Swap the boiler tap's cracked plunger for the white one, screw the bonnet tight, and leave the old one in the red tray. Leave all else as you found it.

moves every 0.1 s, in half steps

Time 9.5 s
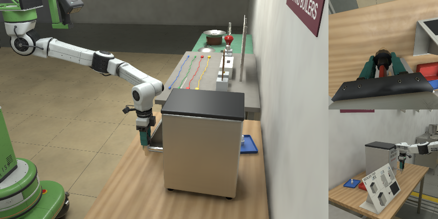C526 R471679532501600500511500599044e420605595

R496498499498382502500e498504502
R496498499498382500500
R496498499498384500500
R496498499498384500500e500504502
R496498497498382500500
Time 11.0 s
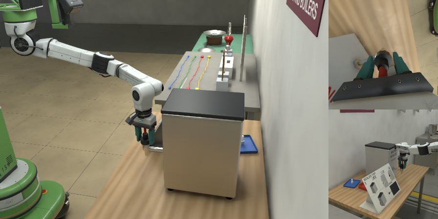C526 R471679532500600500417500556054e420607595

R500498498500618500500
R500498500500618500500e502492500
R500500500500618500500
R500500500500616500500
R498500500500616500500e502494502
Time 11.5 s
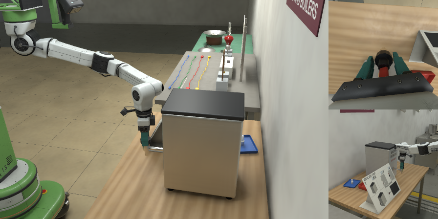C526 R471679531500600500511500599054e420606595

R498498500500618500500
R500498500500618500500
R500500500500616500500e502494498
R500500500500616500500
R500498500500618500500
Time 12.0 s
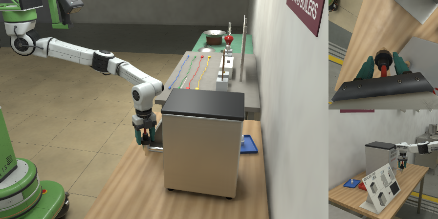C526 R471678531500600500593500536054e421604595

R500500500500618500500e500494500
R500500500500616498500
R500498500500610498460
R498498500500574500460
R500498500500532500460
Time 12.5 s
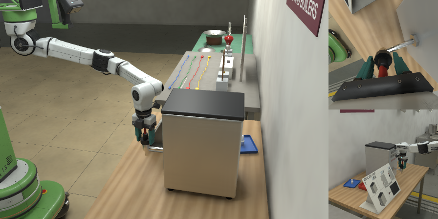C526 R471678531500600500588500452054e421604595

R500500500500508500500
R500500500500494500500
R498498500500452500500e502496500
R498498500500408500500
R500498500500386500460
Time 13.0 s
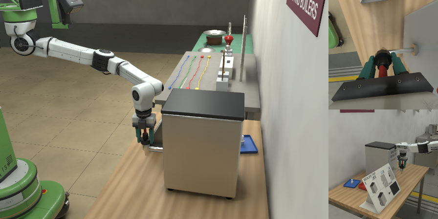C526 R471678531500600500600500493045e421604595

R498500502500382502490e500502498
R498500500500384500490
R498500500500384500490
R496500500498382502500
R496500500498382502500e500504502
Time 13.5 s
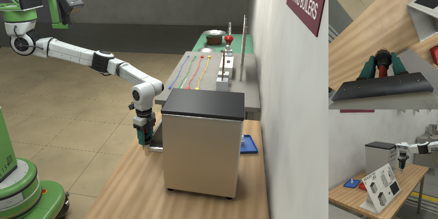C526 R471678532500600500552500585045e420605595

R496500500498382500500
R496500500498384500500
R496500499498384502500e498504500
R496500499498382502500
R496500499498382500500
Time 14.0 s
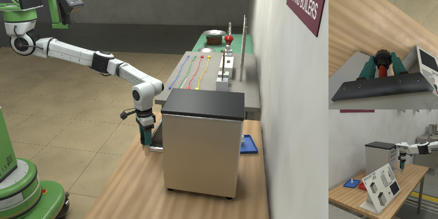C526 R471678532500600501448500586045e420605595

R496500499498382500500
R496500497498384500500e498504502
R496500497498384500500
R498500496498382500500
R498500496498390500510e498506502
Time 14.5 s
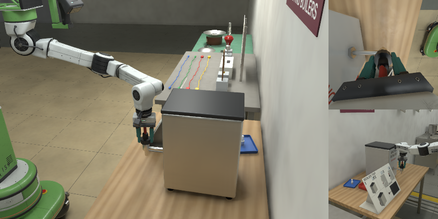C526 R471678532500600501400500495045e420607595

R498500496498428498509
R500500496498468498500
hold
hold
R498500500500500500500
hold
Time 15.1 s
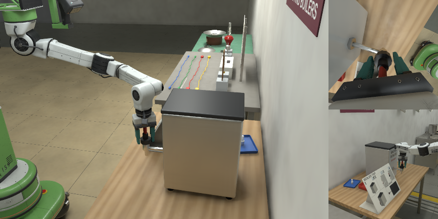C526 R471678531500600500404500471054e419608595

R500500500
hold
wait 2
R500498500500548500500
R500498500500596500500
R500498500500616500500e502492500
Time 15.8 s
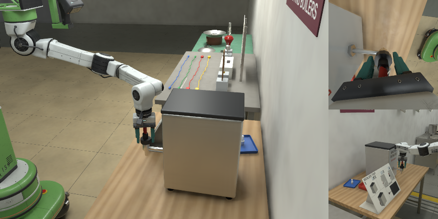C526 R471678532500600500400500505054e420608595

R498500500500618500500
R500500500500618500500
R500500500500616500500e502492500
R500498500500616500500
R500498500500616500500
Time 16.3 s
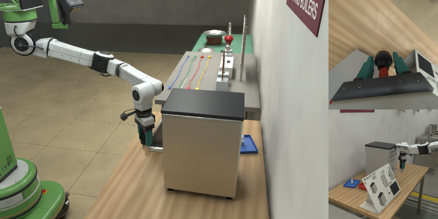C526 R471678531500600500449500586054e420606595

R498500500500618500500e502494502
R498500500500618500500
R500498500500616500500
R500500500500616500500
R500500500500618500500e502494498
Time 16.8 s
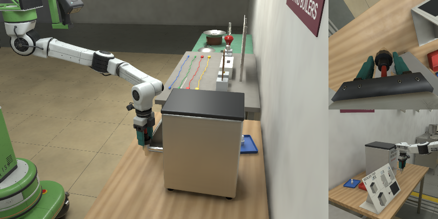C526 R471678531500600500561500579054e420605595

R500498500500618500500
R500498500500616500500
R500500500500616500500e500492502
R500500500500618500500
R500498500500610500460
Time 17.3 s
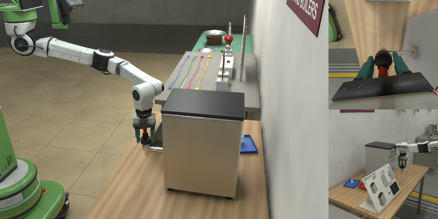C526 R471678532500600500598500483054e421603595

R498500500500572500460
R498498500500532500460
R500498500500510500500
R500498500500494500460
R500500500500452500490e500496500
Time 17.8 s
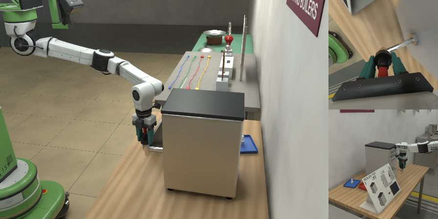C526 R471678531500600500588500452045e421604595

R500498500500408500490
R500498500500386500490
R498498500500382500500
R498500500500382500500e499500504
R498500500500384500500
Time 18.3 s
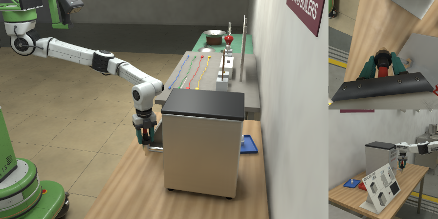C526 R471678531500600500589500546045e421604595

R498500500500384500500
R498500500500382500500
R496500500500382500500e500502502
R496500500500384500500
R496500499500384500500
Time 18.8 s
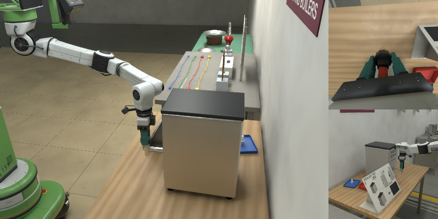C526 R471678532500600500501500600045e420605595

R496500499500382500500e500504500
R496500499500382500500
R496500499500384500500
R498500498500384500500e498504498
R498500496498382500500
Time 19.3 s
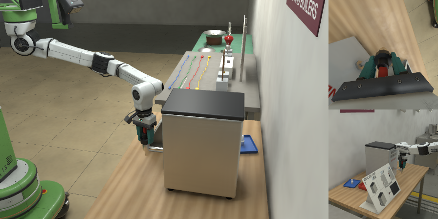C526 R471678532500600500412500547045e420607596

R498500496498382500500
R498500496500390500510e500504496
R498500496500428500509
R500500496498476500500
R500500496498540500500
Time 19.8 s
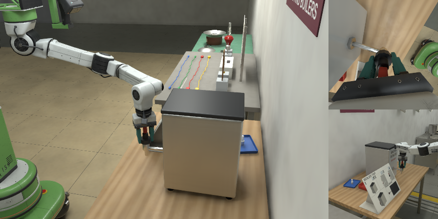C526 R471678532500600501404500474045e420607595

R500500496498592500500
R498500498500614500500e502492502
R498500500500616500500
R500498500500618500500
R500498500500618500500
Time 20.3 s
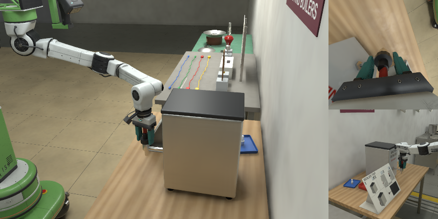C526 R471678531500600500424500565054e420607595

R500498500500616500500e502490500
R500500500500616500500
R500498500500618500500
R498500500500618500500e502494502
R500500500500618500500
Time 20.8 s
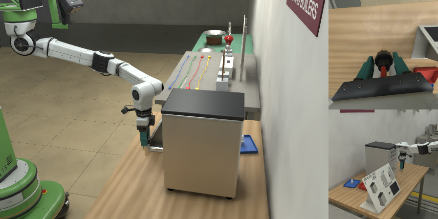C526 R471678531500600500522500597054e420605595

R500500502500616500500
R500498500500616500500
R500498500500618500500e502492498
R500500500500618500500
R500500500500616498500
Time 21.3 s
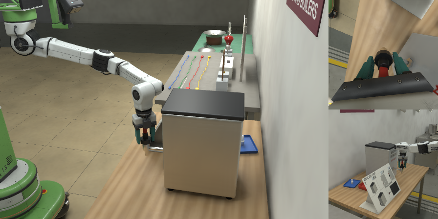C526 R471678531500600500597500525054e421604595

R498500500500616500500e502494500
R500498500500610500460
R500498500500574500460
R498500500500532500460
hold
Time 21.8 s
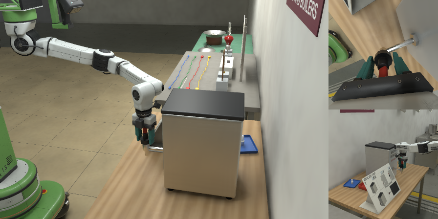C526 R471678531500600500587500451054e421603595

hold
R500500500500500500500
R500500500500500500460
R500498500500500500490
R500498500500500500490
R500498500500500500490
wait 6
